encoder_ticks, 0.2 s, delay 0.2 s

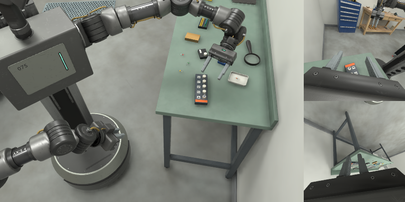R joints 88 8 -81 95 -60 11 82, 459 123 950, -17 62 -76, -98 -18 8, 20. L joints 123 73 -147 55 -62 87 -167, 458 594 990, 31 -85 -42, -94 -34 0, 70. Torso joints 660. Camera 938 11 1811, -50 29 -81, 55 83 -5
3050,2140,1121,3128,1366,2172,2976,20,3451,2876,379,2677,1340,3034,145,70,660

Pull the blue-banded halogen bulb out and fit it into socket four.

done
